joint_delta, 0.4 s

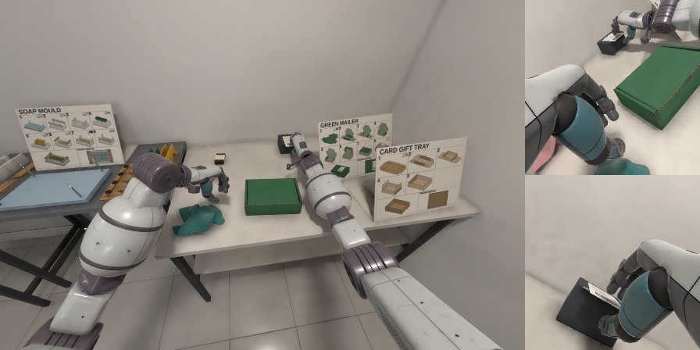R joints 69 8 -23 56 -13 -7 33, 1085 -112 859, 76 12 -64, 63 11 77, 37, tips 21 29 153, 30 87 155, 6 87 155. L joints 42 31 -8 126 41 -85 14, 644 196 918, 6 -17 -98, -94 32 -12, 31, tips 22 -32 153, 29 -84 155, 5 -84 154. Torso joints 445. Base. Head 4 42. Camera 218 7 1408, 74 5 -67, 7 -100 0

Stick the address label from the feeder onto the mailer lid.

R514489506468494515497501t500500500i500500499m500500500 L500500501499501501499501t500500500i500500500m500500500 B500500500
